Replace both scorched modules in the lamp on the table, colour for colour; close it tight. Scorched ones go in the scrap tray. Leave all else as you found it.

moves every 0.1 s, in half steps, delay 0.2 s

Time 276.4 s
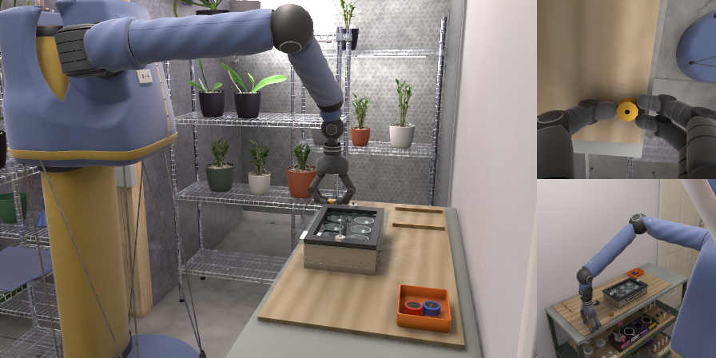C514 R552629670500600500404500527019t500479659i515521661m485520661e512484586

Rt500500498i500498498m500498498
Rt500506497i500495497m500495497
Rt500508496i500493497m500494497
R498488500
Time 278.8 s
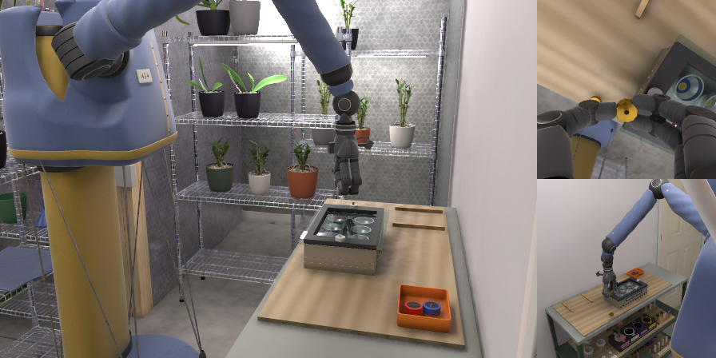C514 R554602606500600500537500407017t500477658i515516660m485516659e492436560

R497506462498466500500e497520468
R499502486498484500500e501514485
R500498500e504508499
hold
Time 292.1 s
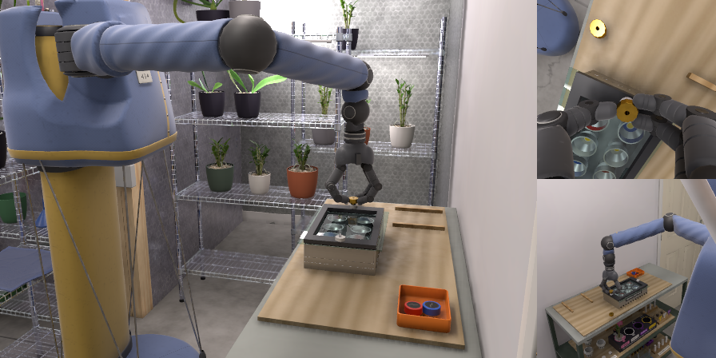C514 R559606602500600500599500511020t500476659i515518661m485519661e488492525

R498496502500432500500i500509499m500508499
R497500503498414500500t500498500i500506500m500505500
R499494504500408500500i500502500m500502500e504478507
R498496502500406502500t500501500
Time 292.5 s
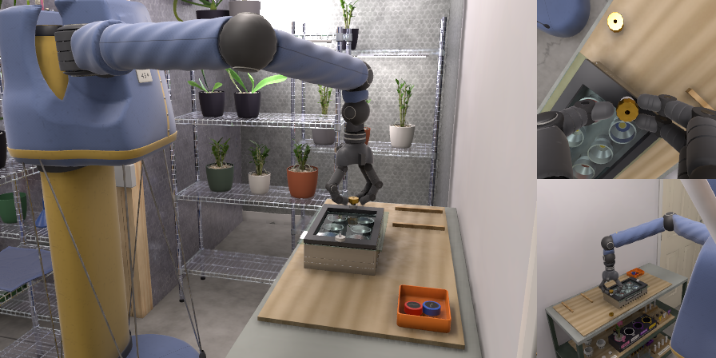C514 R559607602500600500587500550033t500470659i515526660m485526660e489491526

R498498502500404500500e504474509
R498496502500406500500
R498496500500406500500
R498496500500406500500e505476511
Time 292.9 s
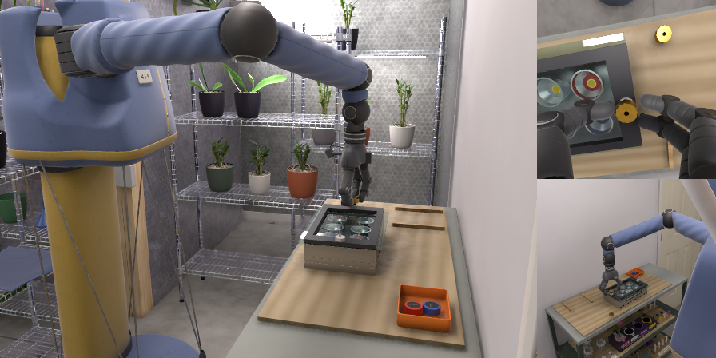C514 R559607602500600500532500595034t500471659i515527660m485527660e489484527

R498498502498404500500
R499496504498404500500
R499496504500402500500e505472515
R498498502500402500500
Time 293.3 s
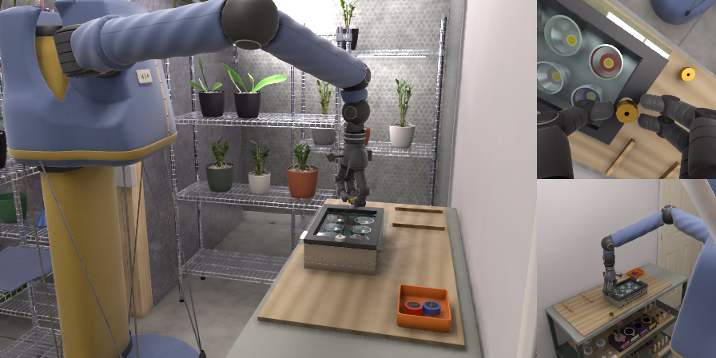C514 R559606602500600500461500592033t500471659i515527660m485527660e490478530

R500496502500402500500
R498498502500400500500e504470516
R498496502500402500500
R498496502500400500500
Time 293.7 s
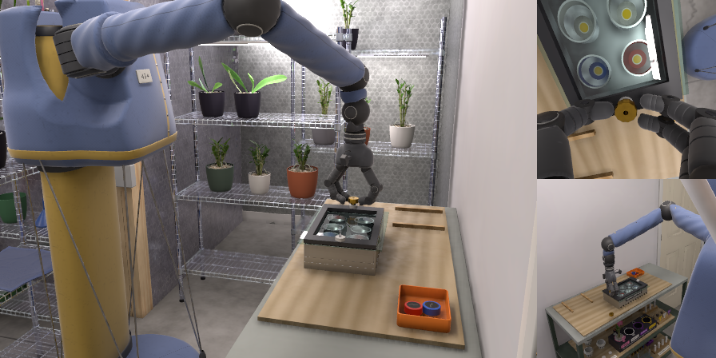C514 R559606602500600500409500541033t500471659i515527660m485527660e491471533

R498496502500402500500e505468521
R498498502498402500500
R499496504498402500500
R497496503500402502500
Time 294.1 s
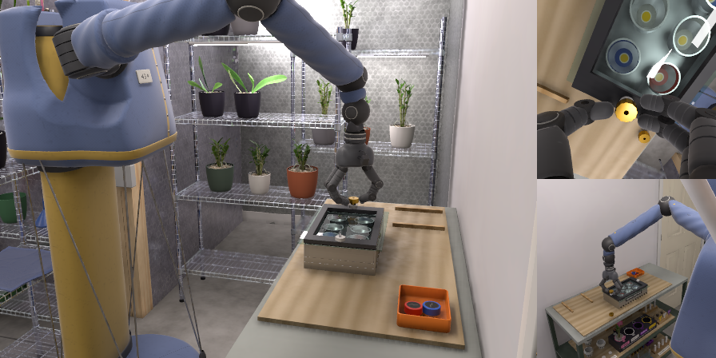C514 R559606602500600500406500466033t500471659i515527660m485527660e492463538

R498496502500402500500e503468524
R498498502500402500500
R498496502500402500500
R498496502500402500500e505470530
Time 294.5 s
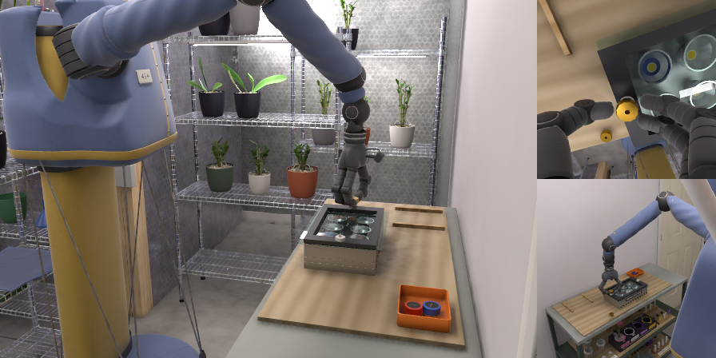C514 R559606603500600500455500411033t500471659i515527660m485527660e492455543

R498496502500400500500
R497498503500398500500
R498496502500414500500e506476534
R498496500500454500500
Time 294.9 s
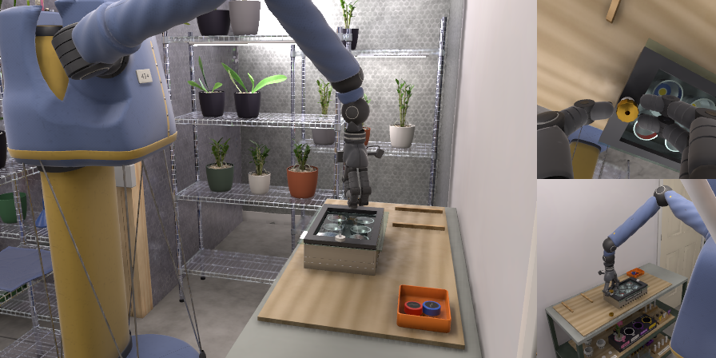C514 R559606603500600500529500404033t500471659i515527660m485527660e493447550

R498496502500488500500
hold
hold
Rt500507500i500493500m500493500
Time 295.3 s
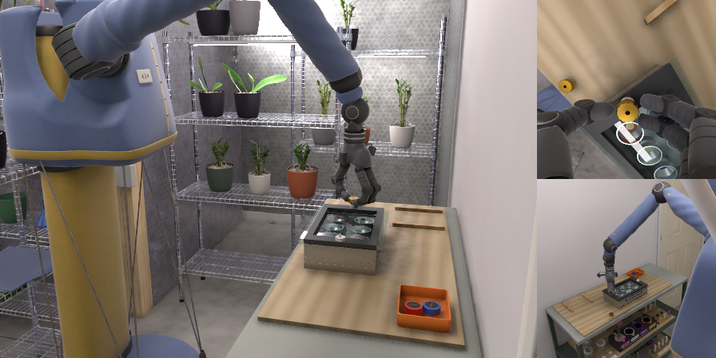C514 R559606603500600500557500418033t500471659i515527660m485527660e493444553

Rt500512500i500488500m500488500
Rt500511500i500489500m500489500
Rt500498499i500501499m500501499
Rt500501496i500501497m500499497
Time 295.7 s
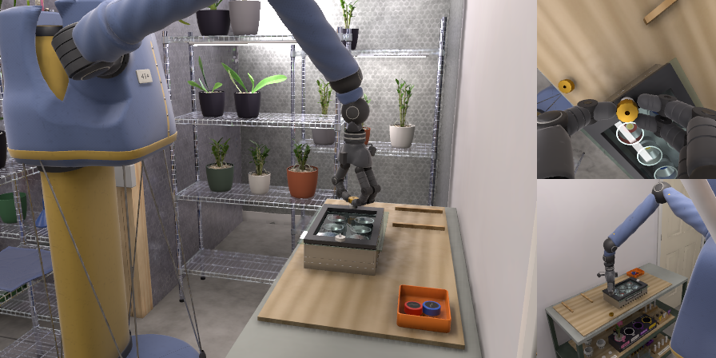C514 R559606603500600500556500417020t500478660i515520661m485521661e493444553

Rt500505494i500498496m500496495
R498498502500516500500t500506496m500496497e503522487
R498496502500554500500t500506498i500496499m500495499
R498494502500586500500t500505499m500496500
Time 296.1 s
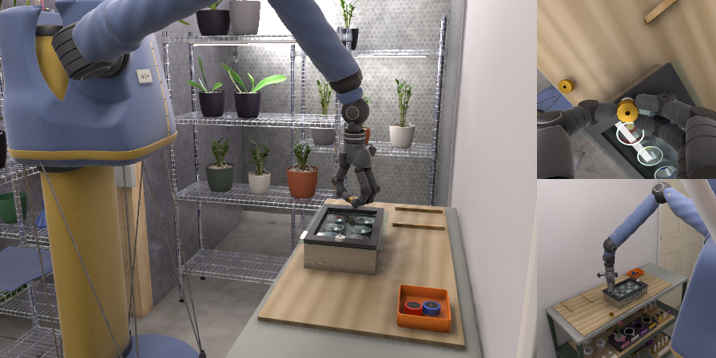C514 R559607603500600500555500416020t500477657i515520658m485520659e493446551

R500496502500600500500m500496499
R500496502500600500500t500506498i500496499m500496499
R498496500500602498500t500507497i500495498m500495498
R498498500500600498500
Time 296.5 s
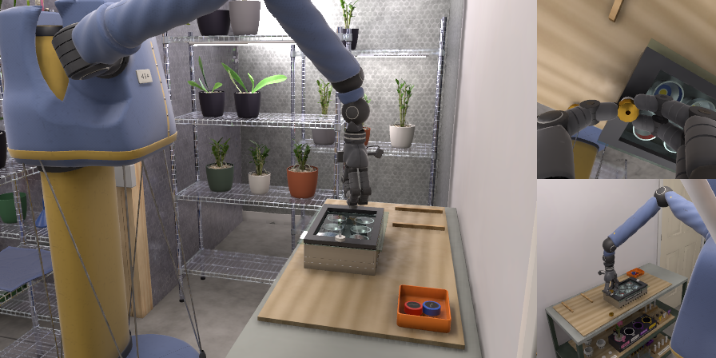C514 R559606603500600500494500400018t500478658i515519658m485519659e492454543

R498498500500600500500t500509497i500494498m500494498
R498496500500600500500e500536482
R496498501500600500500i500494498m500494498
R497498503500600500500
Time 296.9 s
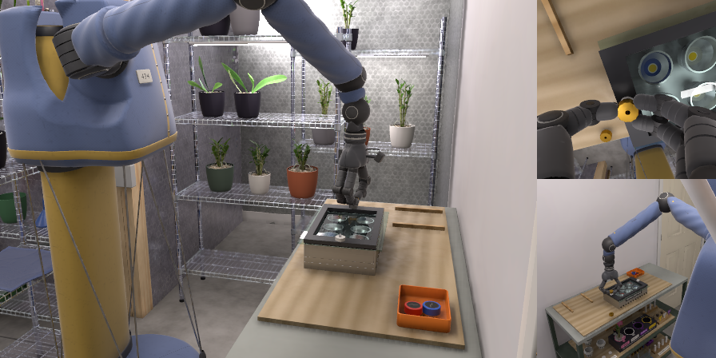C514 R560606603500600500426500432017t500479658i515518659m485518659e491463537

R497498503500600500500
R497498503500600498500e498536484
R495498503500598500500
R495498503500594500500
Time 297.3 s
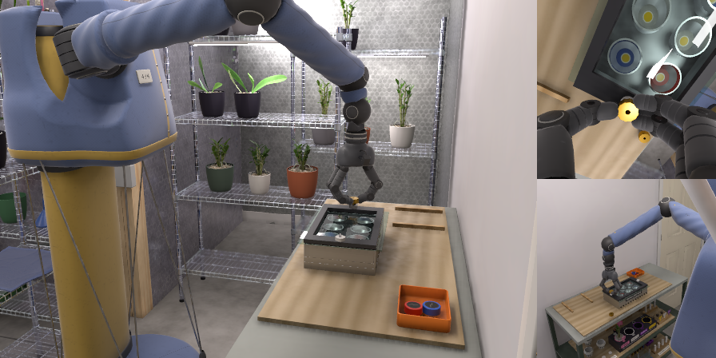C514 R560606602500600500401500513017t500479659i515518659m485518660e491471533

R495498503500596500500
R495498503500596500500e500532492
R495498503500596500500
R495498505500594500500
